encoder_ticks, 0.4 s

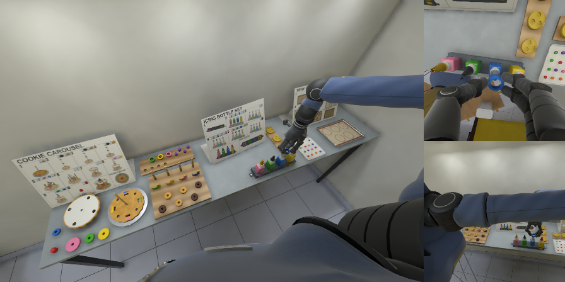R joints 101 77 -124 114 -69 -6 -156, 550 -554 164, -3 0 -100, 19 -98 -1, 25, tips 0 -24 177, 15 24 178, -15 25 178. Torso joints 876. Base. Head -15 50. Camera 137 -21 887, 61 -16 -77, -26 -97 0
3194,2926,641,3350,1264,1977,278,25,0,-24,177,15,24,178,-15,25,178,876,0,0,2048,1879,2618

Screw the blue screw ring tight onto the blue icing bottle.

3193,2922,642,3350,1264,1977,282,10,0,-17,176,15,19,177,-15,19,177,876,0,0,2048,1880,2618
